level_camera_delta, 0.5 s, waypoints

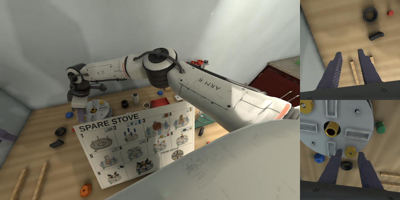R -355 446 282, -39 91 -12, 30 0 -95, 37. L -563 391 139, 0 100 0, 98 0 20, 37. Base. Head -24 49. Camera 1366, 0 75 66, 100 0 0

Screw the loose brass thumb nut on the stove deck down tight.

R609426523500496500495 L538501526500455500500 B500500500
